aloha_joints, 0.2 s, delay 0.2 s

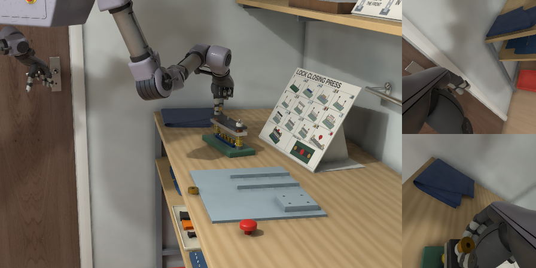R joints 12 14 94 25 -72 -19, 542 -320 129, -1 0 -100, 94 33 -1, 22, tips 15 28 124, 22 65 125, 5 65 125, -11 40 59, -27 38 54. L joints -34 33 137 11 -64 26, 320 340 175, 0 0 -100, -100 0 0, 96, tips 15 12 123, 26 -105 124, 5 -106 125, -16 -106 122, -40 -102 103. Torso joints 605. Base. Camera -1264 -1224 589, 85 46 -27, 48 -88 1
[-0.591, 0.573, 2.388, 0.199, -1.109, 0.457, 1.00, 0.015, 0.012, 0.123, 0.026, -0.105, 0.124, 0.005, -0.106, 0.125, -0.016, -0.106, 0.122, -0.040, -0.102, 0.103, 0.217, 0.241, 1.645, 0.444, -1.258, -0.326, 0.23, 0.015, 0.028, 0.124, 0.022, 0.065, 0.125, 0.005, 0.065, 0.125, -0.011, 0.040, 0.059, -0.027, 0.038, 0.054, 0.605, 0.000, 0.000, 0.000]

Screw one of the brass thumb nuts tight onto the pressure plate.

[-0.590, 0.570, 2.388, 0.198, -1.110, 0.454, 1.00, 0.015, 0.012, 0.123, 0.026, -0.105, 0.124, 0.005, -0.106, 0.125, -0.016, -0.106, 0.122, -0.040, -0.102, 0.103, 0.224, -0.015, 1.562, -0.363, -1.254, 0.579, 0.08, 0.017, 0.043, 0.120, 0.021, 0.057, 0.123, 0.005, 0.058, 0.123, -0.011, 0.041, 0.057, -0.027, 0.039, 0.051, 0.605, 0.000, 0.000, 0.000]
